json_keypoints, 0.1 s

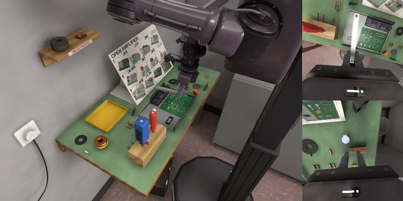R 402 -350 41, 0 0 -100, -1 -100 0, 24. L 275 77 205, 14 3 -99, 16 -99 0, 13. Base. Camera 33 731 804, 37 -62 -69, -86 -51 -1
{"right": {"points": [402.1, -349.4, 161.4, 402.4, -327.5, 41.3, 402.0, -372.0, 41.4]}, "left": {"points": [258.2, 74.0, 324.0, 278.1, 60.9, 205.3, 272.7, 93.4, 205.4]}, "base": [0.0, 0.0, 0.000]}

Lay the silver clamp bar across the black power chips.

{"right": {"points": [402.3, -349.1, 161.4, 402.7, -327.1, 41.3, 402.4, -371.6, 41.4]}, "left": {"points": [296.5, 76.0, 313.4, 310.5, 58.9, 194.7, 316.4, 86.6, 194.7]}, "base": [0.0, -0.1, 0.000]}
